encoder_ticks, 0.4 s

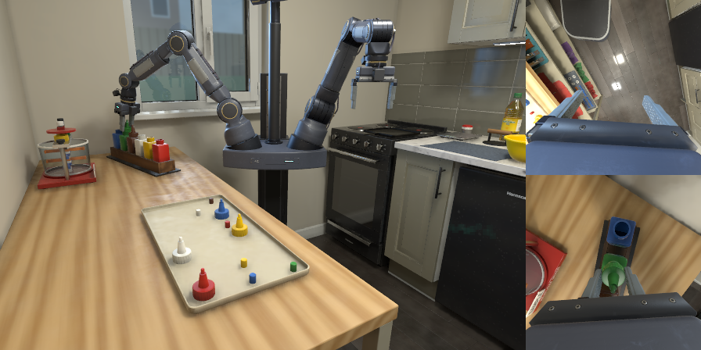R joints 83 15 -19 86 6 47 -167, -18 -707 161, -10 -22 -97, -90 43 0, 40. L joints 0 10 -1 87 -20 83 1, 430 308 305, 0 0 -100, 0 100 0, 110. Torso joints 582. Base. Camera 1513 -47 395, -96 0 -29, 0 100 0
2995,2216,1831,3025,2122,2583,149,40,2052,2165,2040,3032,1820,2996,2063,110,582,0,0,2048

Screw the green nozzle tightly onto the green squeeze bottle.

3039,2283,1844,2911,2168,2724,112,31,2052,2165,2040,3032,1820,2996,2063,110,582,0,0,2048
